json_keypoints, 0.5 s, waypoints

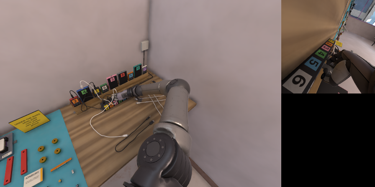R 486 -487 893, 83 -29 -48, 34 94 3, 4, tips 13 27 91, 15 50 93, 5 38 54, -8 36 48. Base. Head -63 46. Camera 86 -74 1493, 31 -61 -72, -89 -45 0
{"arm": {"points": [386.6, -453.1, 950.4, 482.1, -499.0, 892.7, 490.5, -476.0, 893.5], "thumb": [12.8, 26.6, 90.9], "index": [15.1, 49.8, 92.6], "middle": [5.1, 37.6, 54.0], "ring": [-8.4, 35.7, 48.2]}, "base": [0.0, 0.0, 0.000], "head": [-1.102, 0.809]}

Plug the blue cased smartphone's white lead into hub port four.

{"arm": {"points": [387.0, -453.5, 950.9, 480.9, -503.9, 893.2, 492.6, -472.0, 894.3], "thumb": [14.4, 21.0, 90.9], "index": [13.9, 57.7, 91.5], "middle": [5.2, 36.1, 62.2], "ring": [-8.3, 34.1, 54.9]}}
